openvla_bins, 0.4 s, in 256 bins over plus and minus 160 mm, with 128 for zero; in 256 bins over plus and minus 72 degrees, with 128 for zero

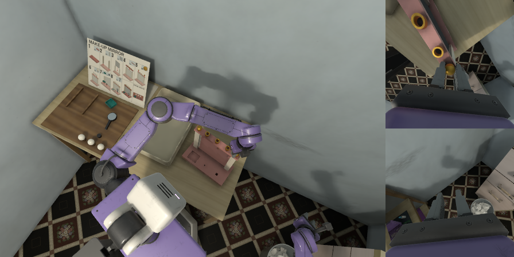R 521 410 950, 54 -4 84, 58 74 -33, 30. L 200 113 955, -5 45 89, 97 -19 15, 24. Base. Camera 1935, 4 -44 -89

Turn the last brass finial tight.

128 128 128 128 128 128 80 128 128 128 127 139 150 49 128 128 128
